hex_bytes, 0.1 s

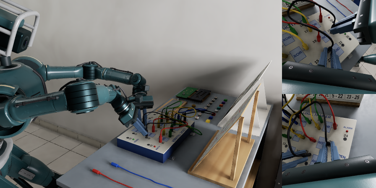R 16 526 942, 63 77 -4, -7 0 -100, 11. L 11 530 1028, 11 70 -71, -99 1 -14, 11. Base. Camera 600, 0 36 93, 100 0 0

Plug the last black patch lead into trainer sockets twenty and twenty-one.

7DA7FD840800800800FFF7D380E82E800800800FEE800800800
